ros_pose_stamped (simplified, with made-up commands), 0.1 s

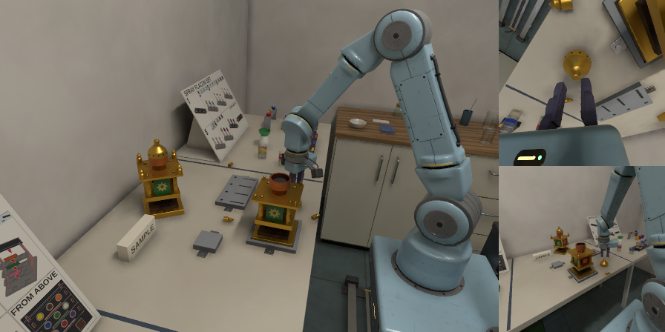R 428 -149 78, -1 0 -100, 51 86 0, 24. Base. Camera 347 725 590, 22 -86 -46, -96 -26 3
pose: {position: {x: 0.4277, y: -0.1493, z: 0.0784}, orientation: {x: -0.265, y: -0.964, z: 0.001, w: 0.003}}
gripper: {position: 0.0238}
base: {forward: 0.0000, left: 0.0000, turn_left: 0.000}

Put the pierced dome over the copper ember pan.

pose: {position: {x: 0.4287, y: -0.1489, z: 0.0724}, orientation: {x: -0.265, y: -0.964, z: 0.001, w: 0.003}}
base: {forward: 0.0000, left: 0.0002, turn_left: 0.000}
